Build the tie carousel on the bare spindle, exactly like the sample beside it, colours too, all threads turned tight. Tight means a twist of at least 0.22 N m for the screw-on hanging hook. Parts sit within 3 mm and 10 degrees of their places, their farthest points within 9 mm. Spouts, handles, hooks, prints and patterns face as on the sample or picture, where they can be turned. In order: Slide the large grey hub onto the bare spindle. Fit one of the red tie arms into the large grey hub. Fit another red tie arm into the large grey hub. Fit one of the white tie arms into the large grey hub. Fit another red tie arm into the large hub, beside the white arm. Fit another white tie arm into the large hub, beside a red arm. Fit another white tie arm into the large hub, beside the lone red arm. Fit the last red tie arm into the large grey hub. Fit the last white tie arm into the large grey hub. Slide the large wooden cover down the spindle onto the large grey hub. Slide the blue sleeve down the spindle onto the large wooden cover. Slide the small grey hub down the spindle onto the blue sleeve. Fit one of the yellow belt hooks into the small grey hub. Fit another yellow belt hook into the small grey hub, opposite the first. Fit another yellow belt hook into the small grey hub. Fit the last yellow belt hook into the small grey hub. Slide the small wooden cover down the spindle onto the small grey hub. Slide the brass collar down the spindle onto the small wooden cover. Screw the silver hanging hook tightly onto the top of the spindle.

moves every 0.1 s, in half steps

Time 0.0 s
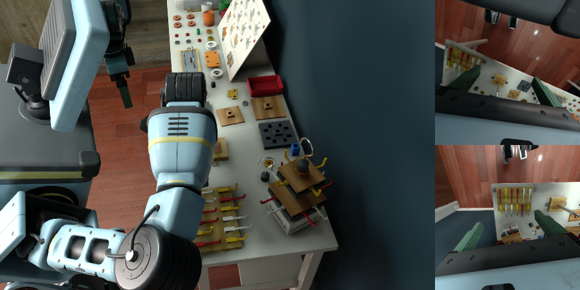C548 R484666385499600500467500594110e477628309 L435662444501600500467500594110e416626516

hold
B501498499
B502494497
B503489493
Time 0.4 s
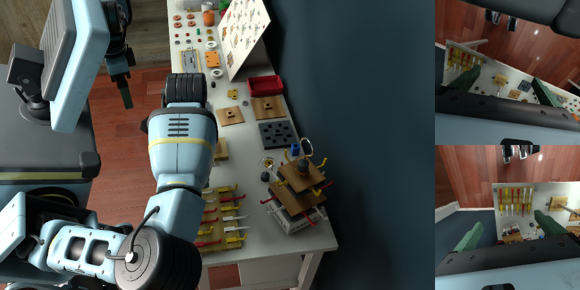C548 R485666383499600500467500594110e477628308 L436662443501600500468500595110e418626515

B505483489
B507478486
B508473484
B509470482
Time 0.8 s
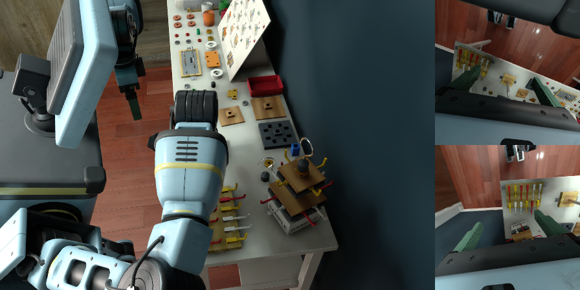C548 R490666370499600500471500596110e479628296 L445662431501600500472500596110e428626506

B510467480
B511465478
B511464478
B511464478
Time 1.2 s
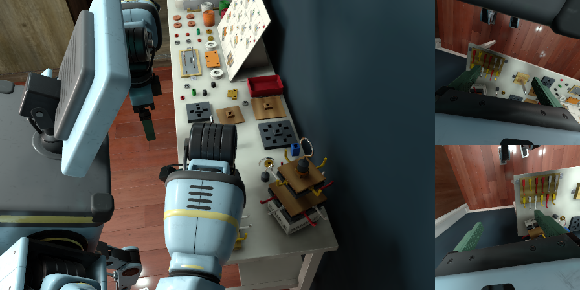C548 R498666349499600500478500597110e482628277 L456662413501600500478500598110e444626490

B510465478
B510467479
B509469481
B508473483
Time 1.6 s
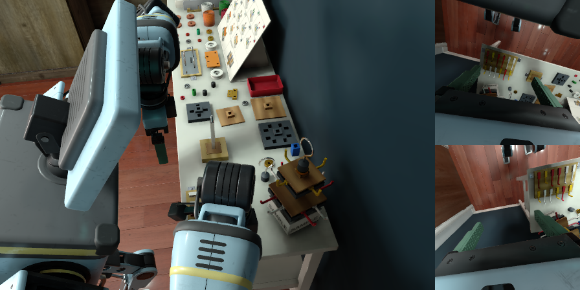C548 R503666329499600500484500599110e483628258 L466662396501600500484500599110e458626473

B507477486
B506482489
B504487492
B503492495
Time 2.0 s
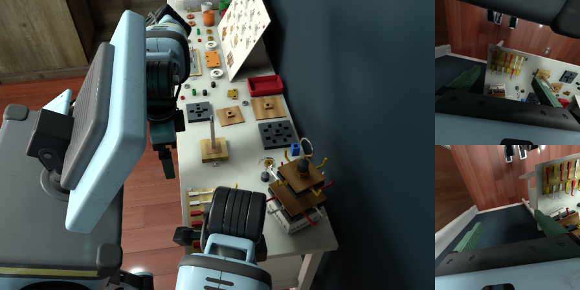C548 R506666319499600500487500599110e483628247 L470662387501600500487500599110e466626463

hold
hold
hold
hold
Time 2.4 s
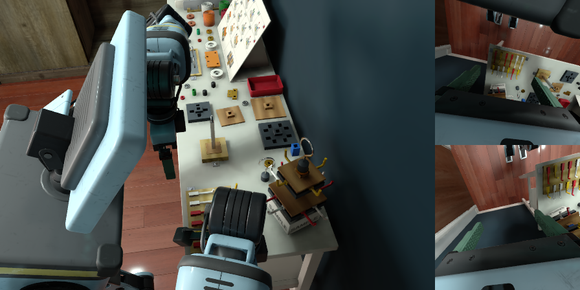C548 R506666319499600500487500599110e483628247 L470662387501600500488500599110e467626462

hold
hold
hold
hold
L510510513499506503460
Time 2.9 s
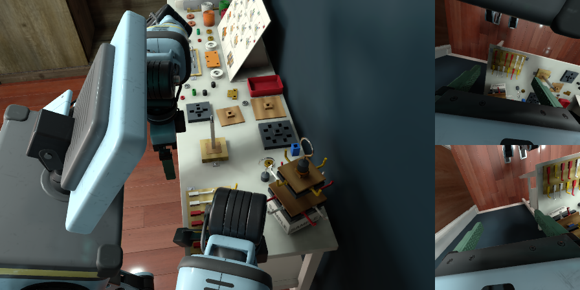C548 R506666319499600500487500599110e483628247 L470662387501600500488500599110e467626462

L521520528499514507460
L536532545501522511460
L545542556500528513460e496550539
L549548563500532515470e485538540
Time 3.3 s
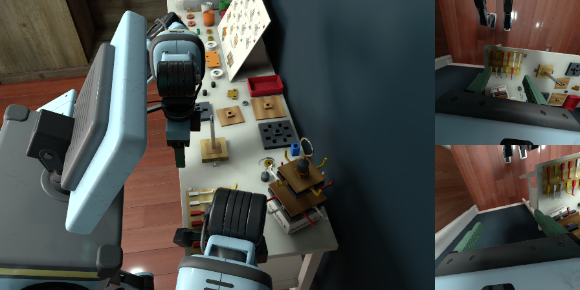C548 R506666319499600500487500599110e483628247 L478668396493600500503500600061e467636469

L552548566503532516500e479522536
L553548568503534516500e479508525
L554548570503534516500e481502517
L554548570505534515500e489500509
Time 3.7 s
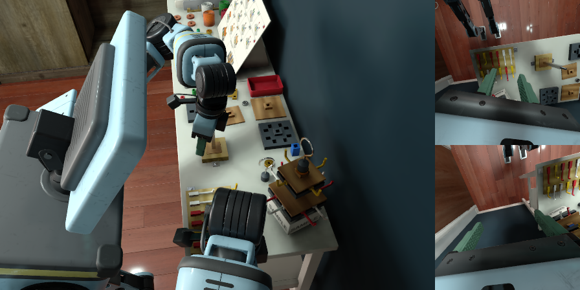C548 R506666319499600500487500599110e483628247 L489679411481598505527500596046e463639475

L554548570507534515500e496496502
L556546569508534514500e503496497
L557546571508534514500e508494490
L557550571508534514500e514492483
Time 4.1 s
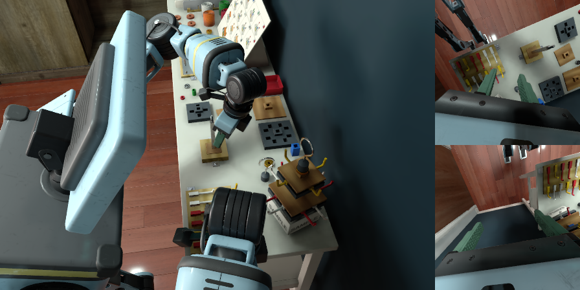C548 R506666319499600500487500599110e483628247 L501689426472595516550500586046e464639474

L557548571509534511500e518496481
L558546570511534510500e523512483
L559548572511536510500e527522483
L559548572513536509500e528522480
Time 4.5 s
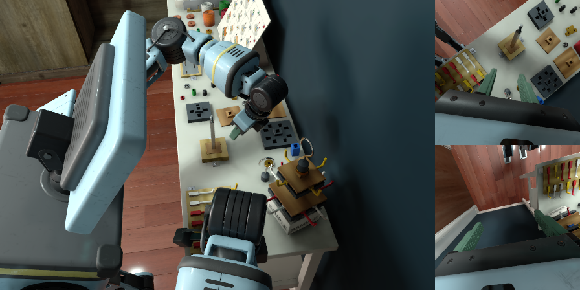C548 R506666319499600500487500599110e483628247 L513700442469590531571500571046e468641471

L559546572515534509500
L560546569515534509500
L562546568515536509500
L563548570516536506500
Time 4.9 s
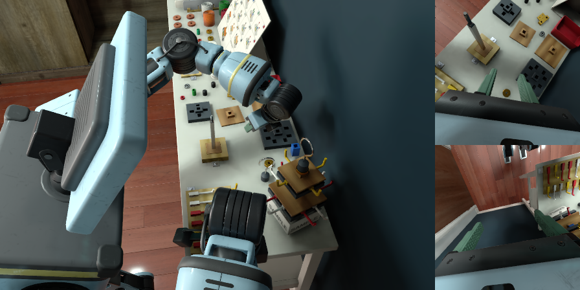C548 R506666319499600500487500599110e483628247 L526710458472583547586500551046e474647466

L564548572516536506500
L563546570516534506500
L564546568517534503500
L562548564516534501500
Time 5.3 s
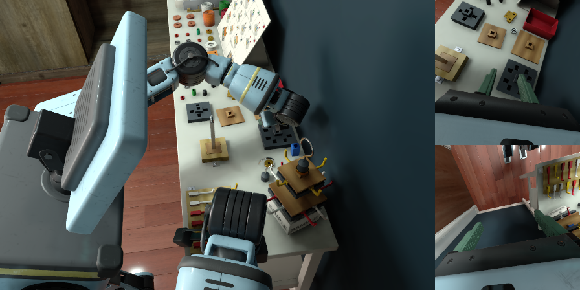C548 R506666319499600500487500599110e483628247 L539720474481576563596501528046e479655462

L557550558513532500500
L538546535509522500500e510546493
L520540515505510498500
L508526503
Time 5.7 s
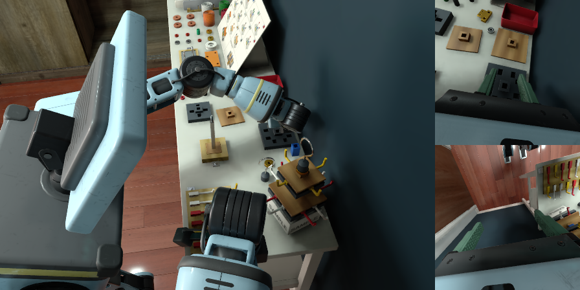C548 R506666319499600500487500599110e483627247 L547730483491571570599500513046e482664460

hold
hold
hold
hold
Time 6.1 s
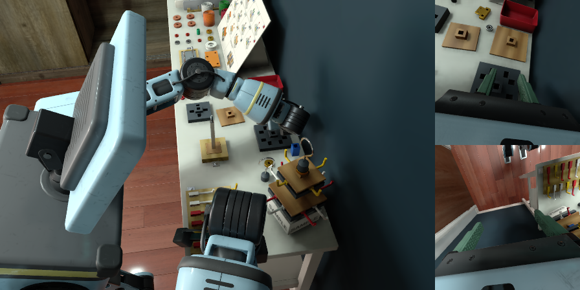C548 R506666319499600500487500599110e483627247 L547731482492570570599499512046e482664460

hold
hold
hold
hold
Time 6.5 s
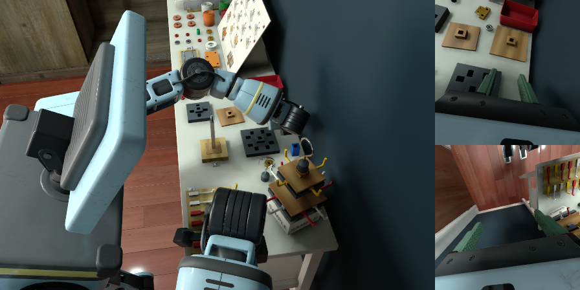C548 R506666319499600500487500599110e483627247 L547731482492571570599499512046e482664460

hold
L499500498
L485500491498500501500
L469498481496500502500
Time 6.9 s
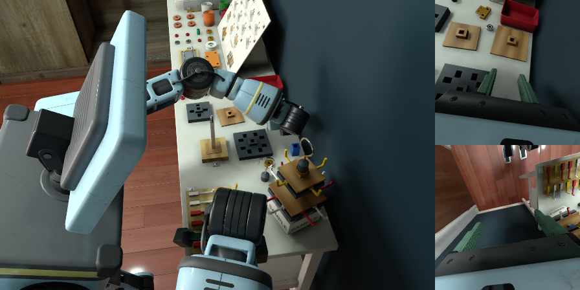C548 R506666319499600500487500599110e483627247 L546731481492571570599500512046e481664461

L449498470496498500500
L434498462493498499500
L428498458491498500500
L428498458491498500500e468482536
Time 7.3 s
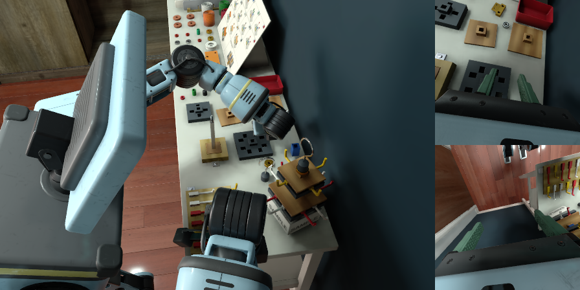C548 R506666319499600500487500599110e483627247 L535731475492574567599499513046e474660470

L446502468e476484524
L464506479496498502500
L482506490
hold
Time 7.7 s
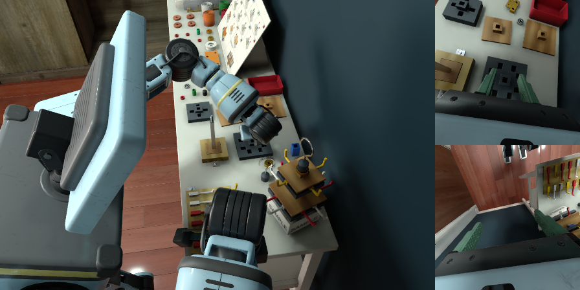C548 R506666319499600500487500599110e483628247 L525731469491576564599500514046e471658474

L499500498500500500500
hold
L500500500
hold
hold
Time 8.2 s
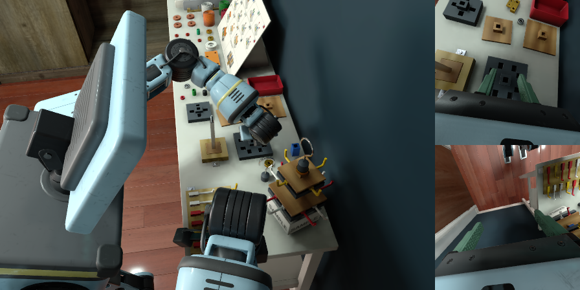C548 R506666319499600500487500599110e483627247 L525731469491576564599500514046e471658474

L500518500
L502534499
L502540499
L502536499499500498500
